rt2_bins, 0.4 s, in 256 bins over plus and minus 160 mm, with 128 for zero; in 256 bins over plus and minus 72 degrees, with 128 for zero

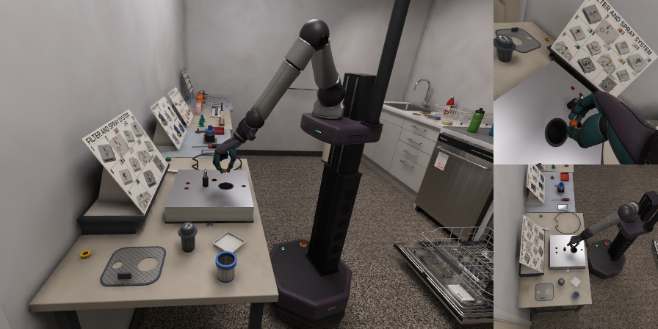R 568 71 146, 0 0 -100, 98 -21 0, 11, tips 16 34 124, 24 59 125, 6 60 125, -10 43 56, -22 42 51. Base. Camera 832 1000 589, -33 -86 -40, -94 34 6

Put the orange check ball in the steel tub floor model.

0 141 100 111 128 128 126 255 128 128 128 128 128 128 128 128 128 128 128 128 128 128 128 128 128 128
